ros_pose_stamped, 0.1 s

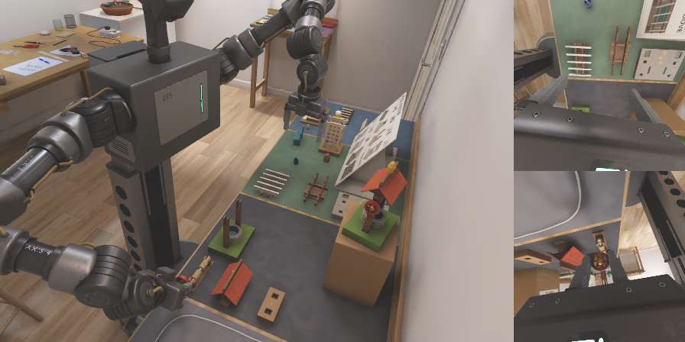R 408 -336 84, -12 70 -71, -99 -17 0, 32. L 419 240 253, 0 0 -100, 100 0 0, 110. Base. Camera 809 -685 823, -41 69 -60, 83 55 6
right_pose: {position: {x: 0.4077, y: -0.3357, z: 0.0839}, orientation: {x: -0.707, y: 0.595, z: 0.291, w: 0.247}}
right_gripper: {position: 0.0318}
left_pose: {position: {x: 0.4195, y: 0.2401, z: 0.2534}, orientation: {x: 0.708, y: 0.706, z: -0.001, w: 0.001}}
left_gripper: {position: 0.1100}
base: {forward: 0.0000, left: 0.0000, turn_left: 0.000}

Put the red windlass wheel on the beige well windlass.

right_pose: {position: {x: 0.4058, y: -0.3323, z: 0.0507}, orientation: {x: -0.705, y: 0.595, z: 0.295, w: 0.248}}
right_gripper: {position: 0.0223}
left_pose: {position: {x: 0.4197, y: 0.2401, z: 0.2533}, orientation: {x: 0.708, y: 0.706, z: -0.001, w: 0.001}}
